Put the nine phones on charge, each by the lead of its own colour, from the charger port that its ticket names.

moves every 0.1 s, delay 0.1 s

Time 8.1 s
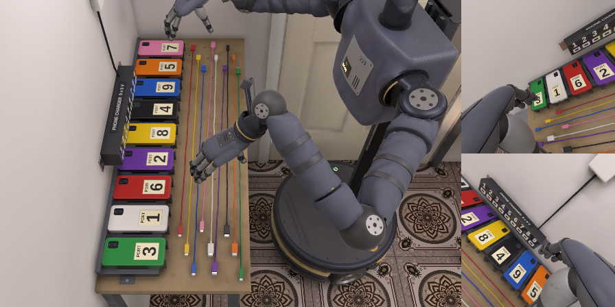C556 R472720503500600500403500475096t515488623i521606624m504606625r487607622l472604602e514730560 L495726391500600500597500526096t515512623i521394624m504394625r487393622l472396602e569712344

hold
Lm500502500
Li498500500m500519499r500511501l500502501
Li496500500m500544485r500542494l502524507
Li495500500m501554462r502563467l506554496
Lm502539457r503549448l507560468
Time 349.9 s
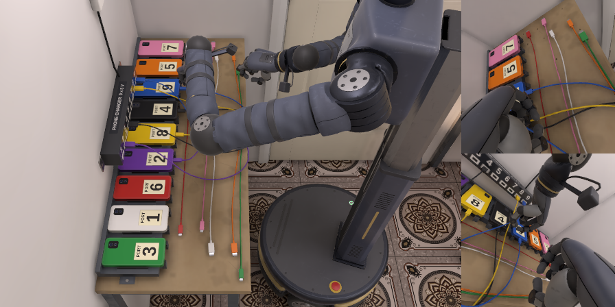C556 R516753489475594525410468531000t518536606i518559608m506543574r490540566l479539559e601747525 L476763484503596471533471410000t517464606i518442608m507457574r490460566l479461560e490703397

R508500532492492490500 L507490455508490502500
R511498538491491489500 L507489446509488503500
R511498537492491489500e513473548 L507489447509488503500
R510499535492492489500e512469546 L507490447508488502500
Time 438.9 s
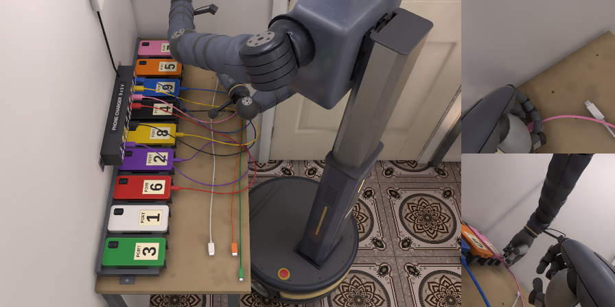C556 R490768515475558577466420549000t517536606i518558608m507543574r490540566l479539560e578750508 L466783554506593465510465407000t518458607i519447608m507454562r490457555l478458550e471707473

L484502497
L487502498
L487502498500499501500
hold
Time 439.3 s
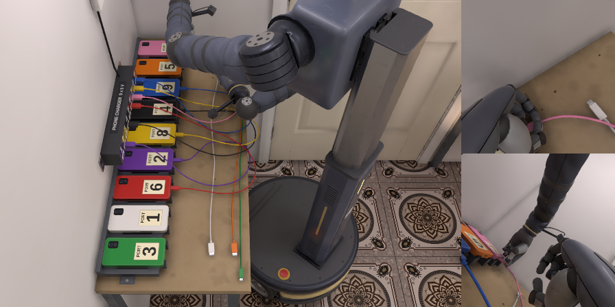C556 R489768515475558577466420549000t517536606i518558608m507543574r490540566l479539560e577750508 L465783554507594468510467406000t518458607i519447608m507454562r490457555l478458550e470708471

L487502498
hold
R498500501 L488502498m500501501
R501499501498499499500 L491502498t503479483i505520484m500501503r500501502l500501501
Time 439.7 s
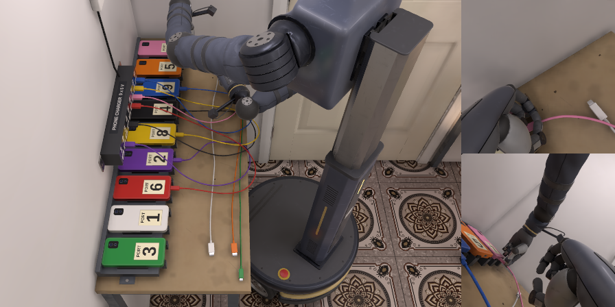C556 R490768514475558577466420549000t517536606i518558608m507543574r490540566l479539560e577750508 L465783554506595468510468406000t518458607i519447608m507454562r490457555l478458550e470708471

R504499501496497497500 L495502498t501493494i502507494m500502507r500501504l501502505
R508497501493495495500 L498501498t500505499i500496499r500502508l501503506
R513495502490494493500 L502501498t499506499i499495499m499500506r500501505l501501507
R517493502489493492500 L504499499t499506500i498495500m499500506
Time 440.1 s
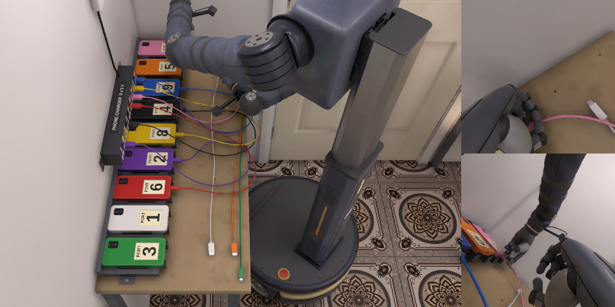C556 R491767515474564572460425552000t517536606i518558608m507543574r490540566l479539560e582750511 L465783554506595468511468406000t518459606i520446608m507457568r490459560l479461555e469708470

R518492502489492492500e522500516 L506497500i498496501r500500502
R518492502488492492500e521499516 L507491500t500501500i499499500l500500501
R518493504488493492500e521498515 L509484500r500500502
R518492509488493492500 L511476498i500501500r500500502
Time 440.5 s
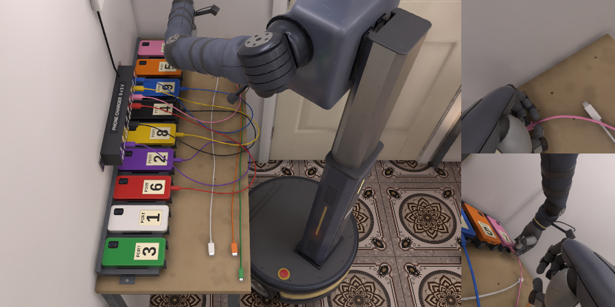C556 R499765515476579557445441559000t517536606i518558608m507543574r490540566l479539560e592750517 L467781554506595468511467406001t517465606i518441608m506457574r490459564l479461559e468708470

R519492515488492492500 L512470494501500500500
R521491523488492492500 L508470485502499501500e478491479
R523489530488492492500 L503474474503497501500e473493469
R523489533488492491500 L497481462505496501500e471498456
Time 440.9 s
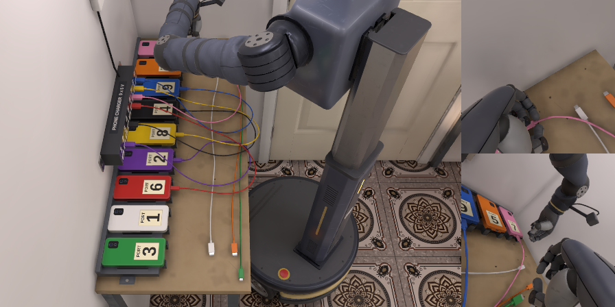C556 R508762521481590538432460561000t517536606i518558608m507543574r490540566l479539560e603748527 L472770551505595470512469406001t518465606i518441608m506457574r491459566l479461559e461704464

R522489534488492491500 L493486454506495501500e473500447
R522489534488493492500 L491488451506495501500
R523490533488493492500 L491489451507495502500
R522491532488492492500 L492489451507495502500
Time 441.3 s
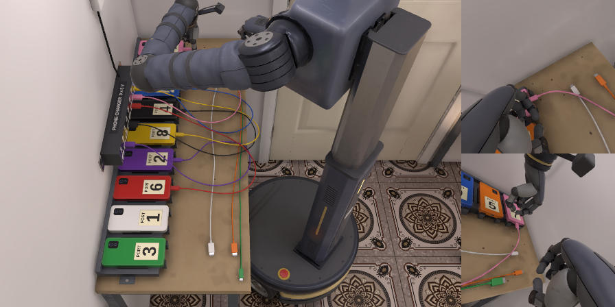C556 R518757535489598519421480558000t517536606i518558608m507543574r490540566l479539560e614738544 L469763533505598479519478404001t518465606i518441608m506457574r491459566l479461559e449704442

R520491530489493493500 L492489451506495502500
R515493522492495494500 L491489451506496502500
R510495513494497496500e511477518 L491489452506496501500
R504498506 L491490453506495501500
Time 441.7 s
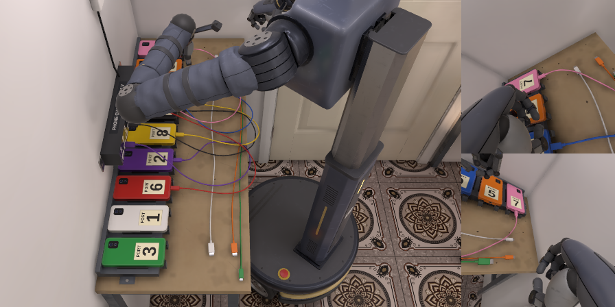C556 R527753547498600503414497551000t517536606i518558608m507543574r490540566l479539560e624724558 L465758512502599490527490404001t518465606i518441608m506457574r491459566l479461559e445703416

R501499502 L492491457506495502500
L494493468504497502500
L497495479502498501500
L499498491501499500500
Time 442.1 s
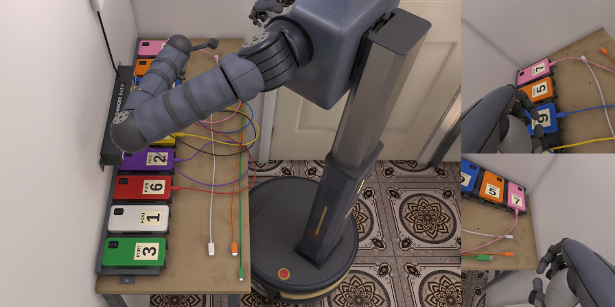C556 R529752549500600501414499551000t517536606i518558608m507543574r490540566l479539560e626720561 L462753494500600499533499406001t518465606i518441608m506457574r491459566l479461559e447698394

L499500498
hold
hold
R500500499500499500500
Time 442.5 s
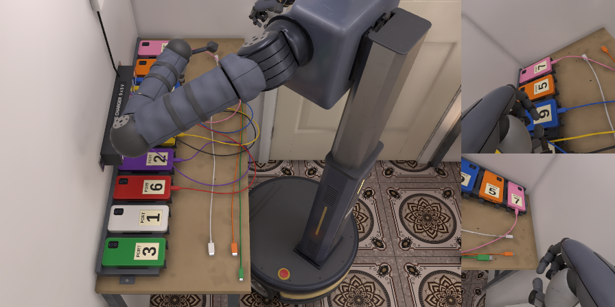C556 R529753549500600500414500551000t517536606i518558608m507543574r490540566l479539560e626720561 L461753491500600500534500406001t518465606i518441608m506457574r491459566l479461559e448696390

hold
B499500503
B498500506
B497500509
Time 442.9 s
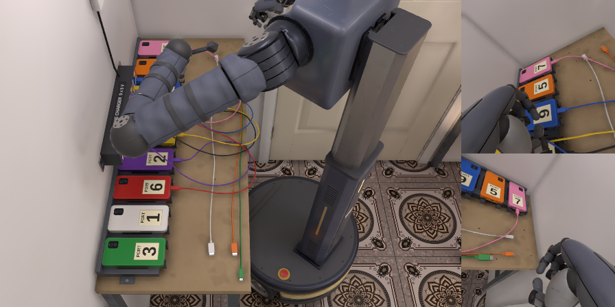C556 R528753549500600500413500550000t517536606i518558608m507543574r490540566l479539560e626720561 L461753491500600500534500406001t518465606i518441608m506457574r491459566l479461559e448696390

B497500511
B496500512
B495500514
B495500515
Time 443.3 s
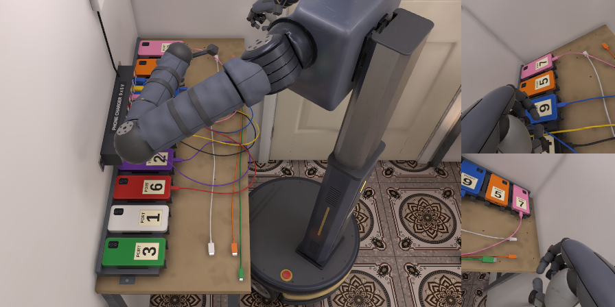C556 R527753546500600500412500547000t517536606i518558608m507543574r490540566l479539560e623720561 L461753487500600500537500407001t518465606i518441608m506457574r491459566l479461559e451696386

B495500516
B495500516
B495500517
B495500517
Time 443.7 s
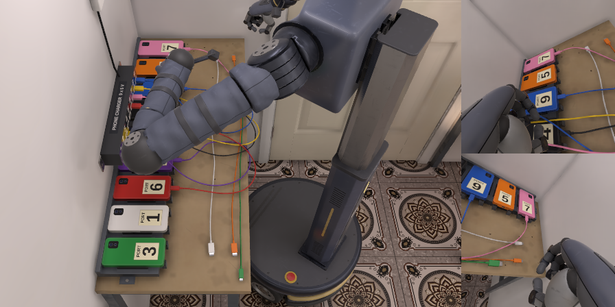C556 R524753543500600500410500543000t517536606i518558608m507543574r490540566l479539560e620720562 L461753480500600500542500409001t518465606i518441608m506457574r491459566l479461559e456696379

B494500517
B494500515
B495500514
B496500513
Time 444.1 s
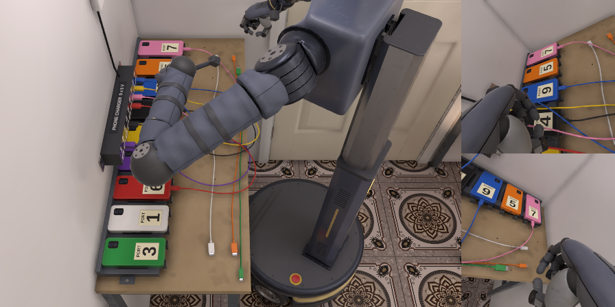C556 R521753539500600500408500538000t517536606i518558608m507543574r490540566l479539560e616720563 L462753473500600500546500411001t518465606i518441608m506457574r491459566l479461559e462696371

B497500511
L499500500 B497500509
B498500507
B498500505
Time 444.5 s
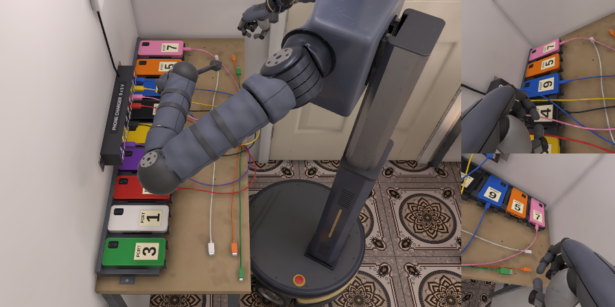C556 R519753536500600500406500535000t517536606i518558608m507543574r490540566l479539560e613720564 L462753468500600500549500413001t518465606i518441608m506457574r491459566l479461559e466696367

hold
hold
hold
hold
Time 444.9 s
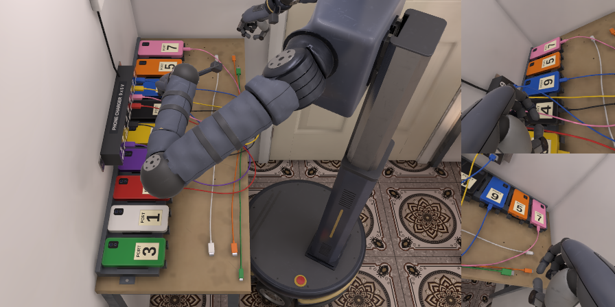C556 R519753535500600500406500534000t517536606i518558608m507543574r490540566l479539560e613720564 L463753467500600500550500413001t518465606i518441608m506457574r491459566l479461559e467696365

hold
hold
hold
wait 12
Re502510490
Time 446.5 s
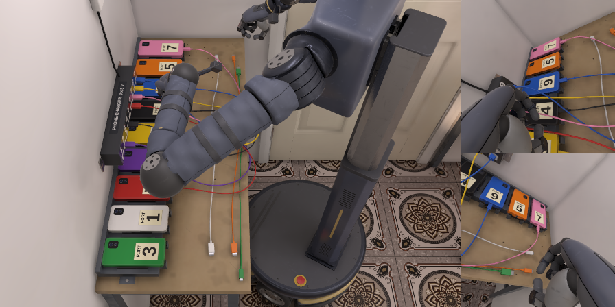C556 R519753535500600500406500534000t517536606i518558608m507543574r490540566l479539560e613720564 L463753467500600500550500413001t518465606i518441608m506457574r491459566l479461559e467696365

Re504520480
Re504523475
Re503522474
hold
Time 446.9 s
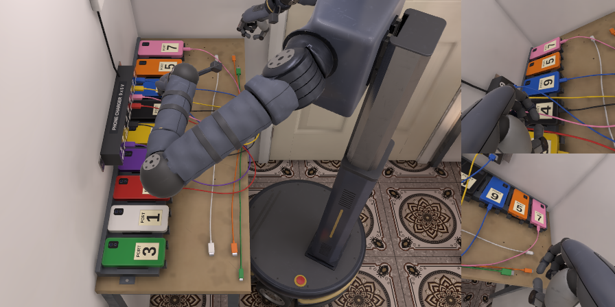C556 R519753535500600500406500534000t517536606i518558608m507543574r490540566l479539560e614727557 L463753467500600500550500413001t518465606i518441608m506457574r491459566l479461559e467696365

Re500505494
hold
hold
hold
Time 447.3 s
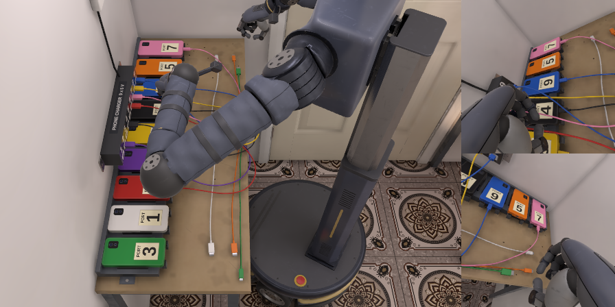C556 R519753535500600500406500534000t517536606i518558608m507543574r490540566l479539560e614731552 L463753467500600500550500413001t518465606i518441608m506457574r491459566l479461559e467696365

hold
B498500506
B494500518
B489500533
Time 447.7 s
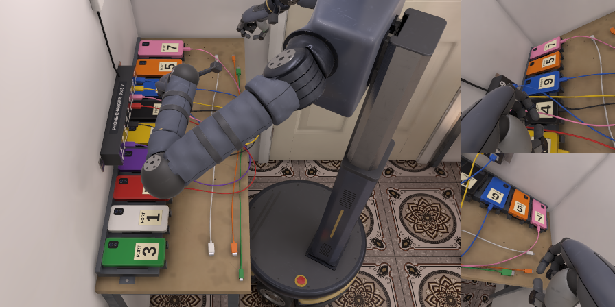C556 R518753535500600500406500533000t517536606i518558608m507543574r490540566l479539560e614731553 L463753466500600500551500414001t518465606i518441608m506457574r491459566l479461559e468696365

R501499498 L501499497 B485499546
B482499558
R500499498 B479499566
B477498570
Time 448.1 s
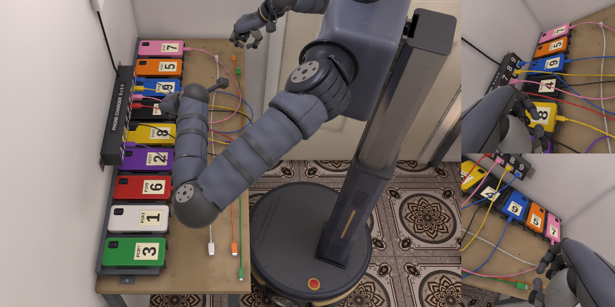C556 R512753521500600500402500519000t517536606i518558608m507543574r490540566l479539560e605731554 L467753445500600500563500423001t518465606i518441608m506457574r491459566l479461559e485696348

B476498572
B476498570
B478499565
B481499558
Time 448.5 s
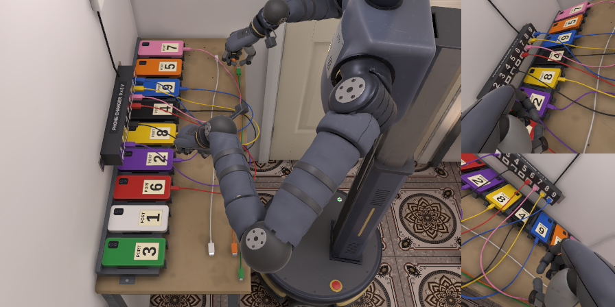C556 R507752501500600500400500497000t517536606i518558608m507543574r490540566l479539560e590731553 L480753417500600500578500438001t518465606i518441608m506457574r491459566l479461559e518696326

B484499549
B488499537
B493500522
L499500501
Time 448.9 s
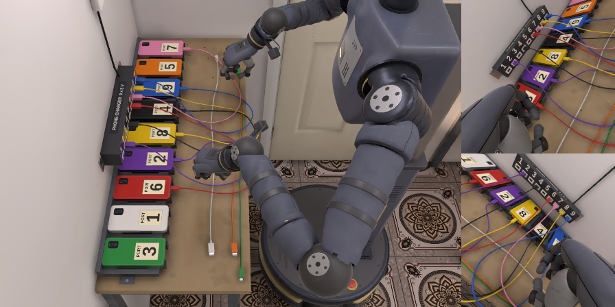C556 R506752488499600500401500483000t517536606i518558608m507543574r490540566l479539560e580731551 L491753401500600500586500449001t518465606i518441608m506457574r491459566l479461559e544696316

R499501502 L498501502
hold
hold
hold
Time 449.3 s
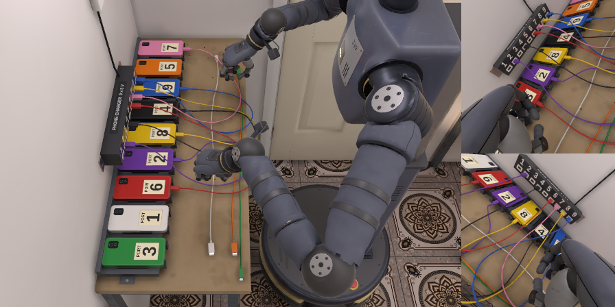C556 R505753488500600500401500483000t517536606i518558608m507543574r490540566l479539560e580731551 L491753401500600500586500450001t518465606i518441608m506457574r491459566l479461559e546696315

hold
Re504506493
Re510515483
Re513520475
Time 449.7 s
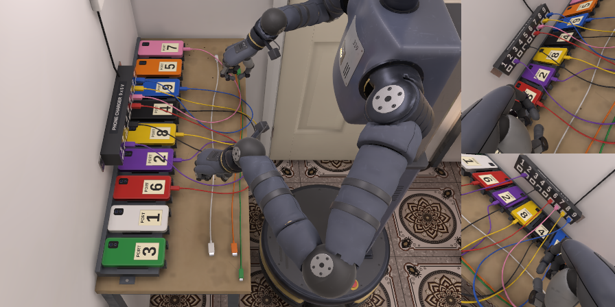C556 R506753488499600500401500483000t517536606i518558608m507543574r490540566l479539560e580732549 L491753401500600500586500450001t518465606i518441608m506457574r491459566l479461559e545696315

Re513520471
Re513519469
Re511515473
hold
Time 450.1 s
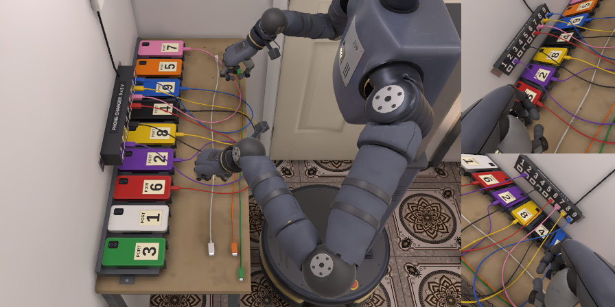C556 R506753488500600500401500483000t517536606i518558608m507543574r490540566l479539560e586740537 L491753401500600500586500450001t518465606i518441608m506457574r491459566l479461559e545696315

hold
R498501508t500499500i500501500 L500501495499497500500
R496502516 L500502488499494500500
R493504527 L499505478498490501500
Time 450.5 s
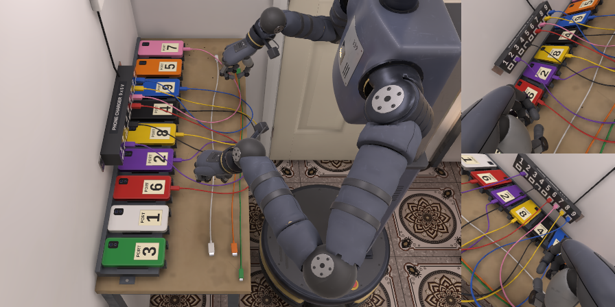C556 R505753491500600500401500483001t517535606i518559608m507543574r490540566l479539560e588741535 L491753399500600499588500452001t518465606i518441608m506457574r491459566l479461559e546696315

R490505537500501500500 L499510470496486501500
R488508543e511487518 L499516466495484501500
R487512545500501500500 L498522464495483501500
R488516545 L498527463496483501500
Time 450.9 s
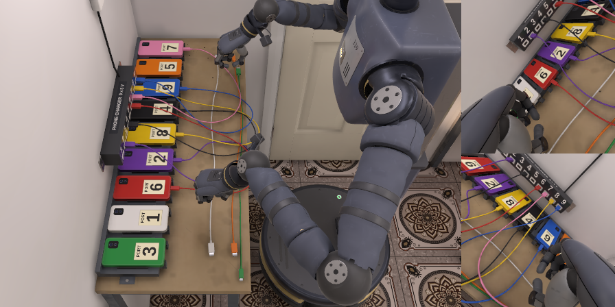C556 R501756507500600500401500484002t517535606i518559608m507543574r490540566l479539560e591736543 L490759386499600493596499472001t518465606i518441608m506457574r491459566l479461559e551696312

R488518544 L497530463496483501500
R488519543500501500500 L498530465496484501500
R488520542 L498528468496485501500
R488521542501501501500 L498522476496489501500
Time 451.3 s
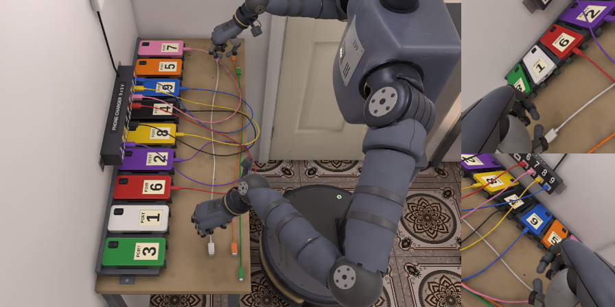C556 R495764526500600500401500485002t517535606i518559608m507543574r490540566l479539560e595731549 L489772370500599488600499497001t518465606i518441608m506457574r491459566l479461559e557698311

R489522542 L499515485497493501500
R489521540500501500500 L500508493499496500500
R490520537
R493516527
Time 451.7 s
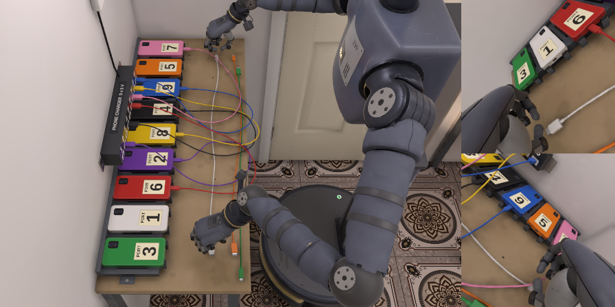C556 R490773544500600500401500486002t517535606i518559608m507543574r490540566l479539560e594727553 L489777364501599485600500507001t518465606i518441608m506457574r491459566l479461559e558700311

R496510517501501500500 L500499500
R498504508
hold
R500500500
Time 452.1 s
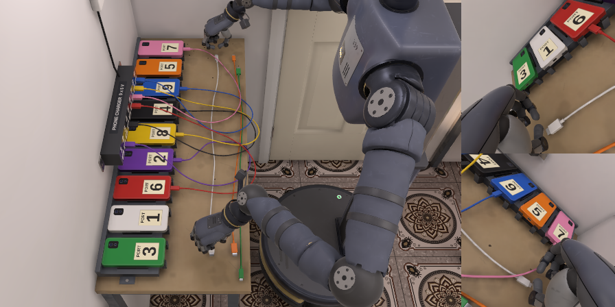C556 R489777551500600501401500487002t517535606i518559608m507543574r490540566l479539560e591727554 L489777364501599485600500507001t518465606i518441608m506457574r491459566l479461559e558700311

hold
R500501500t500496500i499504500 L500501501
R499505503 L500505503
R499510506 L500509507e493506505
R498515509499499501500 L499514511
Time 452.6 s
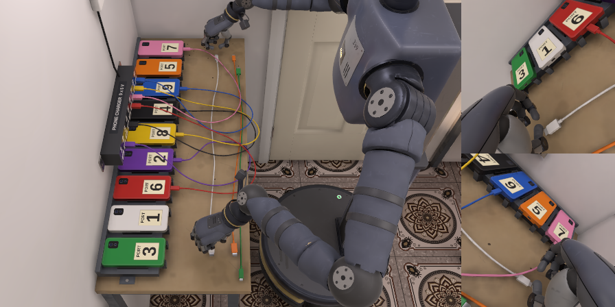C556 R488779552500600501401500487007t517532606i518563608m507543574r490540566l479539560e591727554 L489779365501599485600500507001t518465606i518441608m506457574r491459566l479461559e558701312

R497519512 L498517513
R498519509 L500514510
R499516504 L500508505
R500511499 L500504502
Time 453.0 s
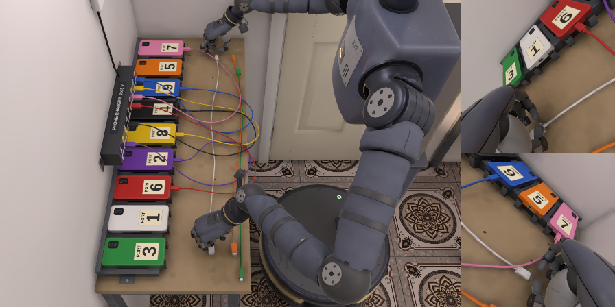C556 R487787556500600500401500486007t517531606i518563608m507543574r490540566l479539560e589728553 L488785369501599485600500507001t518465606i518441608m506457574r491459566l479461559e555706315

R501507494
R502504489 L501501499
R503501485 L500502500
R503500484 L500502500
